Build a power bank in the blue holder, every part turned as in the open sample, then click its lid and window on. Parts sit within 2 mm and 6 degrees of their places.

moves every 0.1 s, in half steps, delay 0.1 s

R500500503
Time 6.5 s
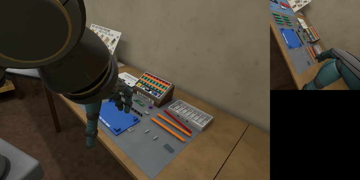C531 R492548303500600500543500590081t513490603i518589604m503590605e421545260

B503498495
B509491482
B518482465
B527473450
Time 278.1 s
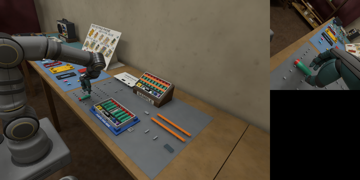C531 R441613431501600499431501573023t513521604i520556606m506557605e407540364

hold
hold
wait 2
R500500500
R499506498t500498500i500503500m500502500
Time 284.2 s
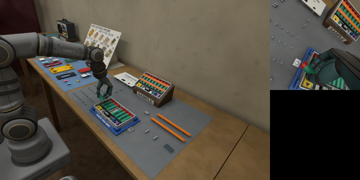C531 R465609414465591480585540535013t512526604i520552605m505551605e402539362

R523498483501546492500
R523498483499544490500
R523500483499544490500
R521500485498544488500
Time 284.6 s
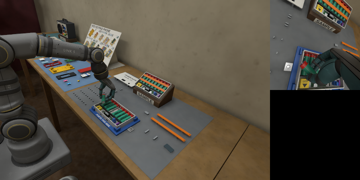C531 R469609412465593490593536510013t512526604i520552605m505551605e402539362

R521500485498544488500
R521500485497544487500
R521502485496542485500
R522502486496542485500
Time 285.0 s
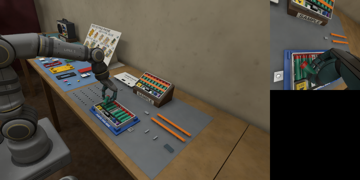C531 R473609409471596499594528481013t512526604i520552605m505551605e403539363

R521502488494542484500
R521502488493542482500
R520502486491542484500
R518504487489542483500
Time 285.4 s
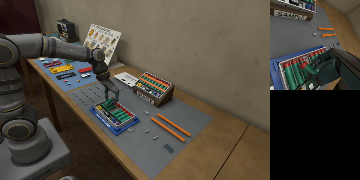C531 R476610407480598502589519459013t512526604i520552605m505551605e405539364

R519506489487542485500
R519508489487540485500
R519512489487536485500
R515512493490528488500
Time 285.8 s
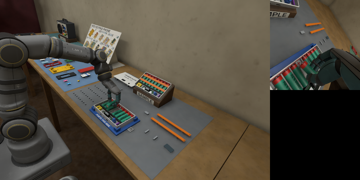C531 R480611405489599499577507437013t512526604i520552605m505551605e410540366

R507508496494516492500
hold
R502500499
hold
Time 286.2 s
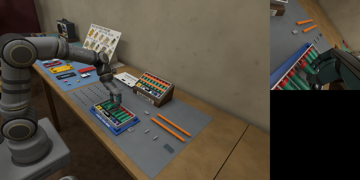C531 R482613404495600495569500427013t512526604i520552605m505551605e414541369

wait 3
R502500499
hold
hold
R503508500497500503500
R503516500495500507500
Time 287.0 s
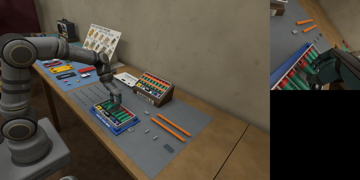C531 R482613403495600495569500427013t512526604i520552605m505551605e414541369

R503520500
R503516500
R504510502
R505504503502500499500
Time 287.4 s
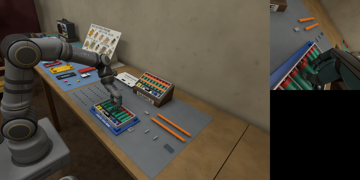C531 R482616403492599493569500427013t512526604i520552605m505551605e416542370

R504502502505500493500
R500504500508500491500
R499504498508500491500
R499504498
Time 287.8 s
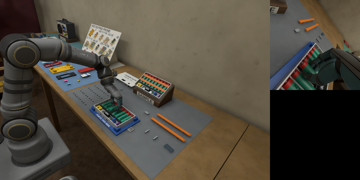C531 R483617404496600496569500427013t512526604i520552605m505551605e415541369

hold
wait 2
Rt500506499i500498500m500497499
Rt499500500i500499500m500499500
Rt500499500i500501500m500501500
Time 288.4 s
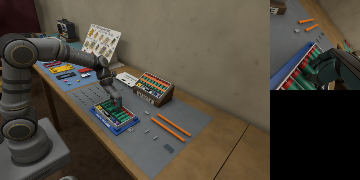C531 R483617404497600497569500427014t512526605i520552605m505552605e414541369

Rt500498500i500502500m500501500
Rt500497500i500503500m500502500
Rt500496500i500503500m500503500
Rt500495500i500504500m500503499
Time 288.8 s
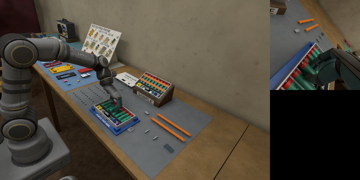C531 R483617404497600497569500427016t512525604i520554605m505554606e414541369

Rt500495500i500504500
Rt500494501i500504500
Rt500494501i500504500
R500500500t500493501
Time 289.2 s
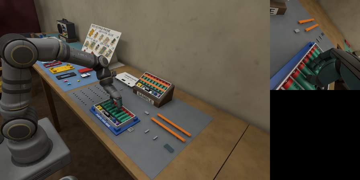C531 R483617404497600497569500427019t512524604i519555605m505556605e414541369

R500496500i500504501
R500490500t500493501
R500482500t500493501i500503501
R503474500t500498500i500499500
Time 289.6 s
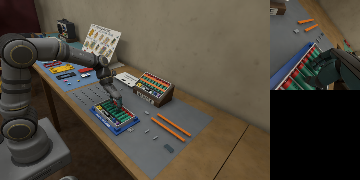C531 R482615404497600497569500427027t512518605i519559605m505557605e414541369

R503466500t500503500
R503470500t500505500
hold
R502494499i501499500
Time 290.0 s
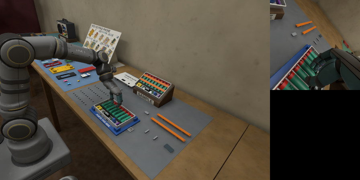C531 R483611404497600497569500427024t512520605i519557605m505557605e412541368

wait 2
Rt500499500i500501501
Rt500493501i499510502m499494497
Rt500481501i497521501m499482481
Rt500473499i494527498m500481468
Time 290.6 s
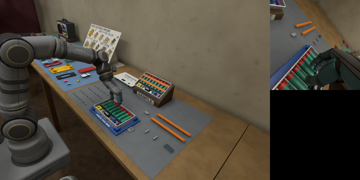C531 R483610404497600497569500427025t512520605i520559606m505555604e412541368

Rt501474497i494523496m501488465
Ri495513497m501498478
Rt500492498m500500489
Rm500500495
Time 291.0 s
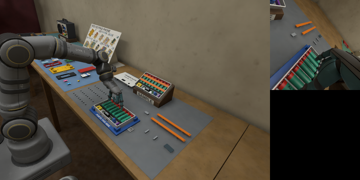C531 R483610404497600497569500427058t513492604i514588604m505537567e412541368

Rt500499500
R509496498504494502500t500509500i500495502
R522490492508486506500t500513496i500490499
R544486481513470512500t500516490i500489496
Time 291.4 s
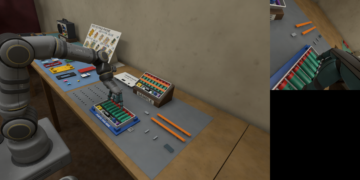C531 R483610404497600498569500428059t513491603i513588604m505537562e412540368

R566488470515454518500t500513487i500489489
R586494462517440523500t500511490i500489487
R599500459514430522500t501511495i501490491
R604504456511424519500t501510498i501490496
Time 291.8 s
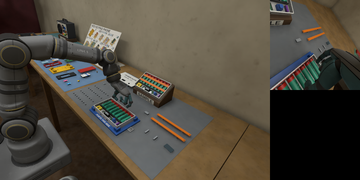C531 R492608400486599504584514447032t513510592i513571595m505537562e413540366

R609506455509422514500t501505499i501490499
R609508455505420506500i500495500
R607512457504418499500i501495500e583530474
R604514456504418492500e580536464
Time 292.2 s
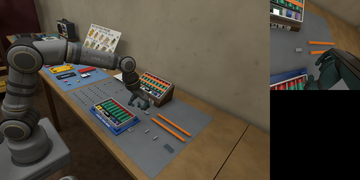C531 R511609392475597500596525491018t514518590i514560591m505537562e425543365

R602516456506420485500t500501500i500497500
R597518457510424478500t500503500
R591520460515428474500t500502500i500498499
R578524463515438474500t500508498i501492497m500500498
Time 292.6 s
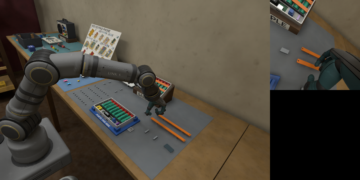C531 R529612384484598493591518538015t514519590i514557591m505537562e438550358

R562526471515450477500t500501500i500499500m500499500
R541522481511466485500t501505499i501496499m500500499
R521514490506482492500t500498501i499504501m500500501
Ri499503501
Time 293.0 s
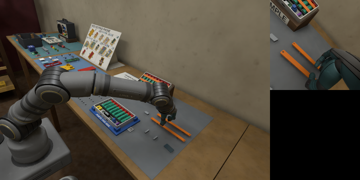C531 R542616378498600499575502566009t514523589i515553590m505536561e448559349

hold
hold
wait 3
R500498503
hold
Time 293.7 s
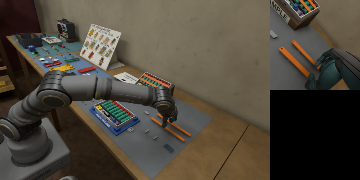C531 R542617378500600500573500569012t514522590i514556591m505537562e449560348

hold
hold
R500510500
R498520501
R498528501
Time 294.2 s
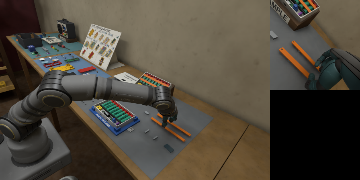C531 R542618378500600500573501569012t514522590i514556591m505537562e449560348

R501528502502500499500
R500526500
R500522500
R498518501
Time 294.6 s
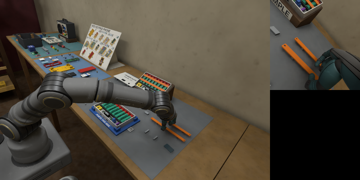C531 R542622378500600500573500569012t514522590i514556591m505537562e449561347

R501512502
R501506502
hold
hold
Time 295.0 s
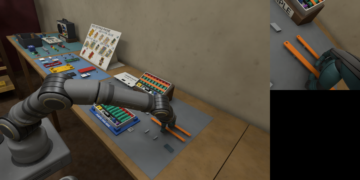C531 R542625378500600500573500568012t514522590i514556591m505537562e450562347

R500500500
hold
Rt500502500i500497500
Rt501505500i501495500
hold
Ri500495500
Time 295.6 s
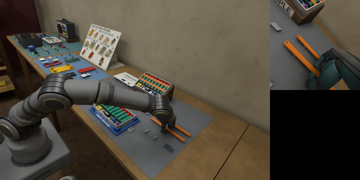C531 R542625378500600500573500569008t515525590i515553592m505537562e450562347

Rt500502500i500495500
Ri501495500
Rt500502500i501495500
Rt500498500i500499500
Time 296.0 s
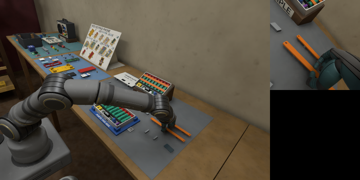C531 R542625378500600500573500569003t515527590i516548592m505537562e450562347

Rt500501499i500498498m500500499
Rt500502498i500497497m500500497
Rt500504498i500496498
Rm500500497
Rm500500497
